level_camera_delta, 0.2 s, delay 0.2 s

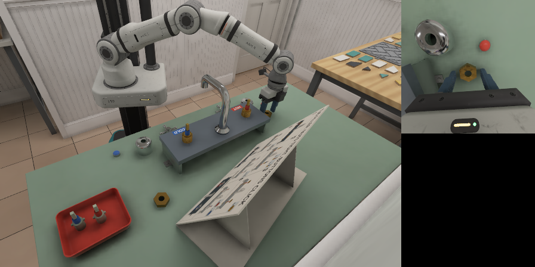R 317 572 768, 0 100 0, 83 0 56, 58. Camera 1414, 3 68 73, 100 -5 0

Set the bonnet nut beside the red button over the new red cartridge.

R500508501500500500460
